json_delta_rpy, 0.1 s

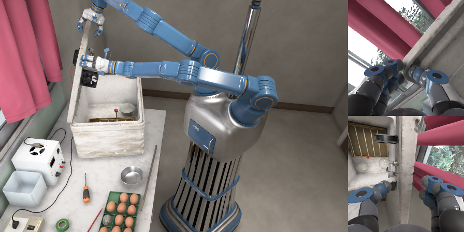R 384 -699 705, 38 -23 -90, 75 -49 44, 52, tips 0 -39 116, 15 36 118, -16 37 118. L 524 -487 659, 70 -71 8, -44 -51 -73, 7, tips 0 16 114, 15 -13 116, -15 -14 116. Camera 1001 629 1357, -53 -54 -65, -75 65 7

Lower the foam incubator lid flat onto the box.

{"right": {"rotation": {"roll": -0.1, "pitch": 0.2, "yaw": 0.0}}, "left": {"grip": 0.00}}
